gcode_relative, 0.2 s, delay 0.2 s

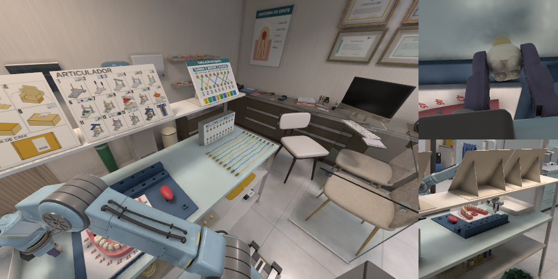R 549 413 48, 1 0 -100, 98 18 1, 28. Base. Camera 5 124 697, 61 -57 -56, -68 -73 0

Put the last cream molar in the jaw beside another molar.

G91 G1 X-6.7 Y-19.7 Z15.0 A-0.1 B-0.4 C-15.4 S0.0
